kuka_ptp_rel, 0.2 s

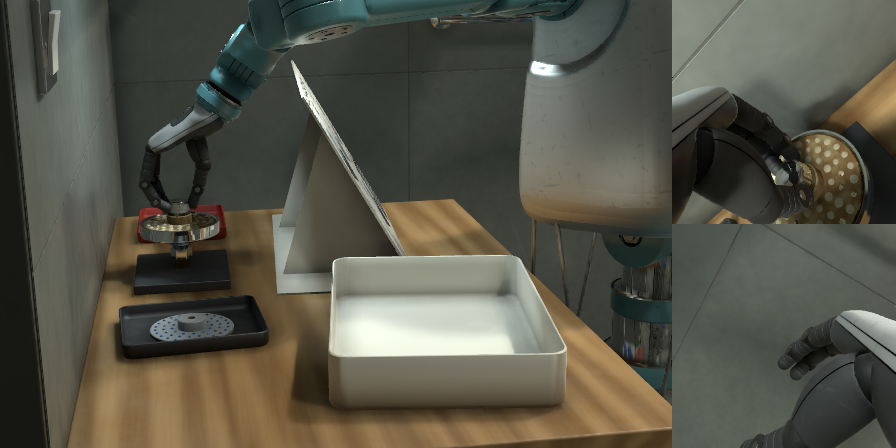R joints -15 28 -27 130 -45 -58 79, 402 -229 50, 54 1 -84, 78 -38 50, 70, tips 15 4 125, 21 89 125, 4 90 125. L joints 86 88 -101 111 43 -70 95, 414 540 111, 0 -1 -100, -54 -84 1, 20, tips 16 -29 124, 22 -65 125, 4 -65 125. Torso joints 332. Base. Camera -837 1308 465, 74 -62 -26, -65 -76 -2

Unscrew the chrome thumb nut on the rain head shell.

R: PTP_REL {A1 -0.03, A2 -0.05, A3 -0.03, A4 -0.29, A5 -0.15, A6 0.19, A7 0.20}
R: GRIP(69.7)
L: PTP_REL {A1 5.36, A2 -7.49, A3 -5.11, A4 -5.44, A5 6.04, A6 -13.06, A7 18.45}
L: GRIP(5.5)
SET_torso({t1 1.3})
